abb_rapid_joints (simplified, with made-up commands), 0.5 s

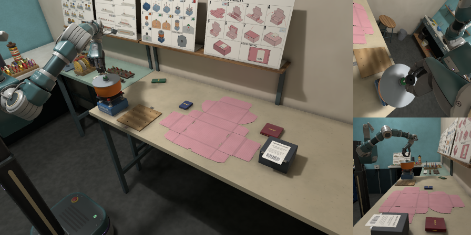R joints 123 6 -127 65 138 -115 -172, 523 -55 263, 1 0 -100, -81 -58 -1, 25, tips 16 26 124, 24 66 125, 7 66 125, -10 43 55, -22 42 50. Torso joints 655. Base. Camera -202 -1177 834, 60 53 -60, 60 -79 -9
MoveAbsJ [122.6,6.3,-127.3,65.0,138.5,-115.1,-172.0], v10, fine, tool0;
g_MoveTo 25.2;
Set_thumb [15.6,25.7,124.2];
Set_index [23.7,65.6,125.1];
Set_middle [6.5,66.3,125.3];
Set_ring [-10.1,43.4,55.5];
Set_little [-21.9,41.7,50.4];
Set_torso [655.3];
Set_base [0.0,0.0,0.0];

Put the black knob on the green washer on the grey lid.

MoveAbsJ [122.0,7.0,-126.8,65.8,138.0,-114.5,-171.4], v20, fine, tool0;
g_MoveTo 10.5;
Set_thumb [16.5,39.4,121.2];
Set_index [22.7,59.6,123.6];
Set_middle [5.5,58.8,123.3];
Set_ring [-10.4,42.8,55.6];
Set_little [-21.5,41.7,50.4];
Set_base [0.1,0.0,0.0];
